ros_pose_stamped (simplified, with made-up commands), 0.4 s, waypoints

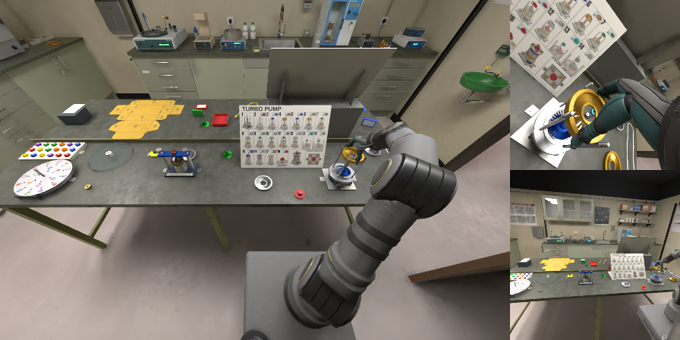R 535 -257 178, 2 0 -100, 100 0 2, 81, tips 12 -10 103, 17 83 105, 4 84 105. Base. Head 0 50. Camera 17 158 688, 64 0 -77, 0 -100 0
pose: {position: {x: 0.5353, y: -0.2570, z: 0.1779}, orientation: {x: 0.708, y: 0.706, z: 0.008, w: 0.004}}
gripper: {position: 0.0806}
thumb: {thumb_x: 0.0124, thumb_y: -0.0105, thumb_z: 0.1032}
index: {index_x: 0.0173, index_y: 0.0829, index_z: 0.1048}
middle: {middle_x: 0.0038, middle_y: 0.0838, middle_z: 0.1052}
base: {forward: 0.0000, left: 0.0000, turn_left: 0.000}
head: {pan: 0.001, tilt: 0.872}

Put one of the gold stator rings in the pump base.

pose: {position: {x: 0.5361, y: -0.2570, z: 0.1124}, orientation: {x: 0.708, y: 0.706, z: 0.008, w: 0.005}}
gripper: {position: 0.0661}
thumb: {thumb_x: 0.0123, thumb_y: 0.0137, thumb_z: 0.1073}
index: {index_x: 0.0163, index_y: 0.0671, index_z: 0.1060}
middle: {middle_x: 0.0037, middle_y: 0.0744, middle_z: 0.1052}
base: {forward: 0.0000, left: -0.0001, turn_left: 0.000}
